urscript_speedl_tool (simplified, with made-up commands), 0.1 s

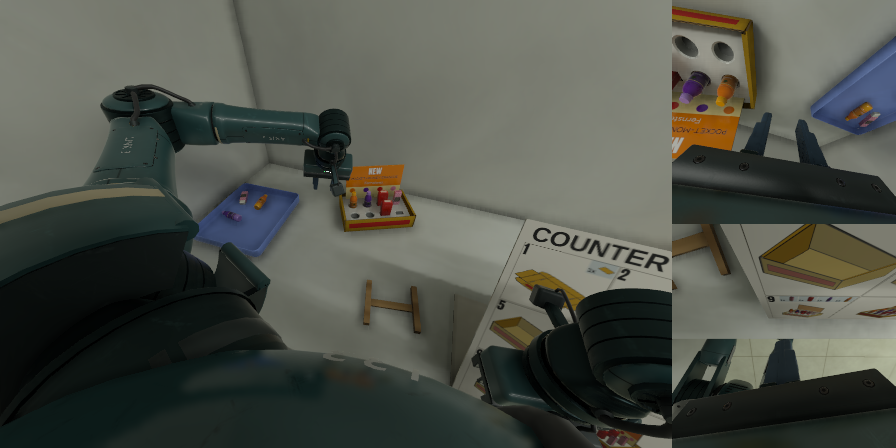R 211 372 51, 0 100 -1, 99 0 -16, 0. L -33 350 522, -14 88 45, -99 -13 -4, 35. Base. Head 42 44. Camera 463, 0 69 72, 100 0 0

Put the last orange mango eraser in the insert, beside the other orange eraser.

right: speedl(in_tool([0.000, 0.000, 0.000, 0.00, 0.00, 0.00]), a=5)
right: rq_move(254)
left: speedl(in_tool([-0.068, 0.269, 0.093, -0.09, 0.86, 0.18]), a=5)
left: rq_move(175)
set_base([0.000, 0.000, 0.00])
set_head([0.00, 0.00])
